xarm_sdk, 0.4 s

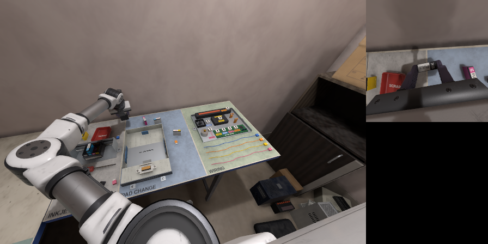R 931 198 91, 48 13 -87, 18 -98 -5, 47. Base. Camera 249 -21 604, 69 -18 -70, -26 -97 0
arm.set_servo_cartesian([931.2, 198.0, 90.7, -176.9, -29.6, 8.9])
arm.set_gripper_position(362)
base.move(0.0, 0.0, 0.0)

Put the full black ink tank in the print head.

arm.set_servo_cartesian([882.3, 238.0, 140.7, -165.9, -22.1, -22.3])
arm.set_gripper_position(285)
